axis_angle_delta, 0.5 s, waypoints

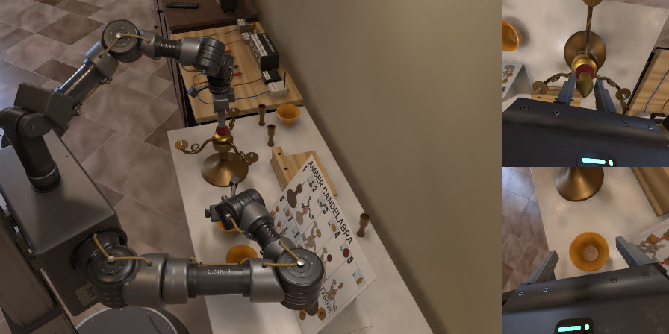R 465 -100 107, 32 56 -76, 86 -51 -1, 108. L 614 132 232, 0 0 -100, 51 86 0, 35. Base. Camera -23 -842 1215, 42 55 -72, 79 -62 -1

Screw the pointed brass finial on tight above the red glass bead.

right position: 0.0 0.0 0.0
left position: -0.1 -0.1 0.0; rotation: -0.01 0.01 1.00 37.0; gripper: 0.0
base: 0.0 0.0 0.0
